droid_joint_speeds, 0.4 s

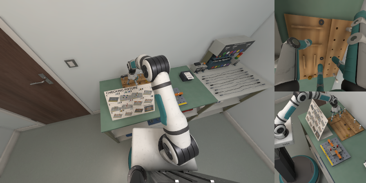R joints -22 49 80 -1 39 57, 694 249 121, 19 6 -98, 81 -57 12, 79, tips 0 -50 147, 113 -37 129, 27 38 147, -27 37 147, -112 -37 129. Torso joints 774. Base. Camera 17 189 860, 59 0 -81, 0 -100 0

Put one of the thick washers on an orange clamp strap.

[-0.20, 0.25, -0.42, -0.07, 0.05, -1.16, 0.54, 0.000, 0.010, 0.000, 0.001, 0.000, -0.003, 0.000, -0.002, 0.000, 0.000, 0.002, 0.000, -0.001, -0.001, -0.003, 0.000, 0.000, 0.000, 0.000]
